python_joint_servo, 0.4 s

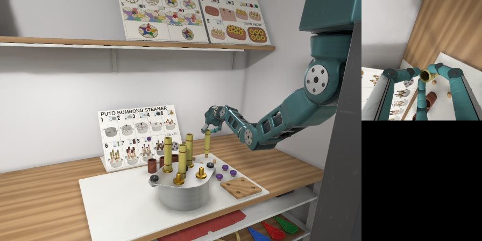R joints -10 44 55 20 -20 159, 791 155 171, 62 19 -76, -73 -23 -64, 22, tips 0 -12 148, 20 12 152, -20 11 152. Torso joints 704. Base. Camera -419 351 573, 96 -4 -28, -4 -100 2
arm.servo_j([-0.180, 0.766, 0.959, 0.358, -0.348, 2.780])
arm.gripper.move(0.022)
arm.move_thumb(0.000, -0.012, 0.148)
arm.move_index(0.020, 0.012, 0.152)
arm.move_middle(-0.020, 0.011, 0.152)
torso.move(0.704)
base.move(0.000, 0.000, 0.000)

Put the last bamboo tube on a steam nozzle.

arm.servo_j([-0.153, 0.611, 1.430, 0.525, -0.723, 2.667])
arm.gripper.move(0.005)
arm.move_thumb(0.000, -0.008, 0.146)
arm.move_index(0.001, 0.001, 0.142)
arm.move_middle(-0.001, 0.000, 0.141)
